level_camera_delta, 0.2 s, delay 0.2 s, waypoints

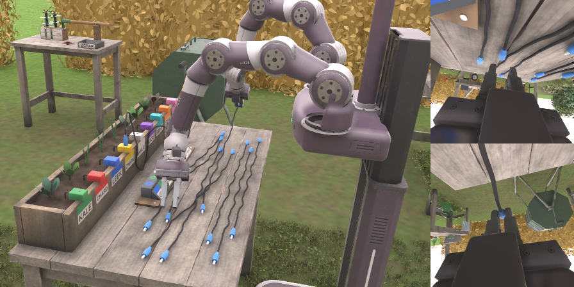R 133 579 1813, 15 75 65, -97 0 24, 12. L -98 665 1105, -4 75 -66, 100 -1 -7, 23. Base. Camera 716, 2 39 92, 100 -5 0

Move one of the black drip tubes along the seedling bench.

R506576514500493500494 L500500500500500500500 B500500500
